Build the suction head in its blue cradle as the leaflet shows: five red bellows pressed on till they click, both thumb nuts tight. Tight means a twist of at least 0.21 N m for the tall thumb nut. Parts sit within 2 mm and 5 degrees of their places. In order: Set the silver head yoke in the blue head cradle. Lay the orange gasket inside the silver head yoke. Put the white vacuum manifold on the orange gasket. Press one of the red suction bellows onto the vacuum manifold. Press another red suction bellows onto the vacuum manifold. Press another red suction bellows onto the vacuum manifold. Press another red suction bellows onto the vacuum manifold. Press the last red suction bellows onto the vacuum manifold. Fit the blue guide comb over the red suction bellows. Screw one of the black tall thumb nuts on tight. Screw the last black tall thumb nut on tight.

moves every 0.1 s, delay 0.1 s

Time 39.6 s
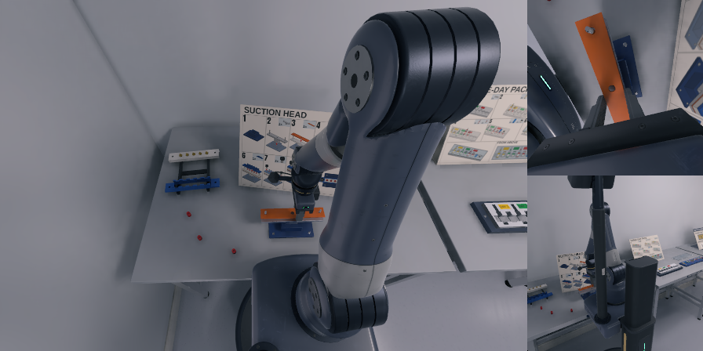C556 R529667322500599486497514599035e534532295 E498556

R500505499509501500500
R500507499509500500500
R501508499
R501508499
R500506500
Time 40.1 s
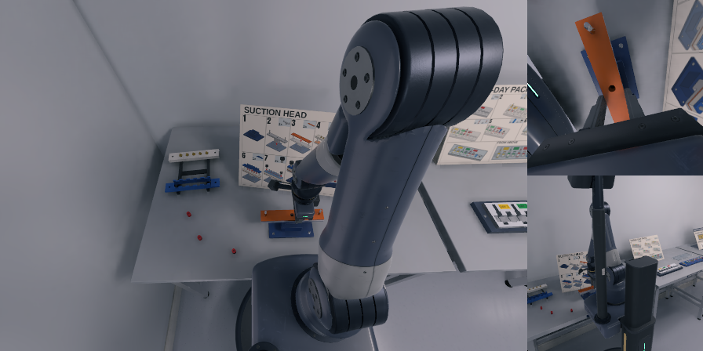C556 R529671322500600500497500600035e533532294 E498556

R500504500
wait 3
R501501500
R501500500
hold
hold
R500500499500500500511
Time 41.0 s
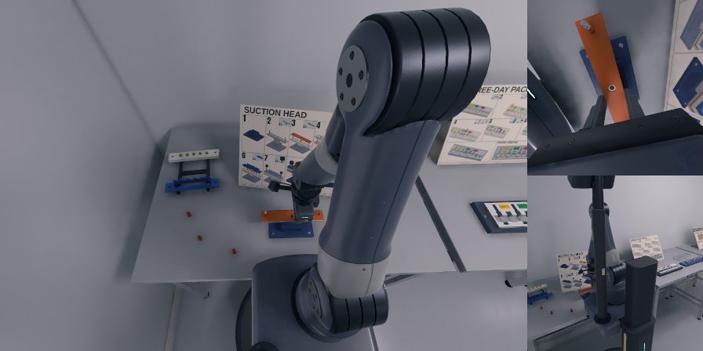C556 R529672322500600500498500600035e533533296 E498556

hold
hold
hold
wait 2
R501494500
R500488500500500501508
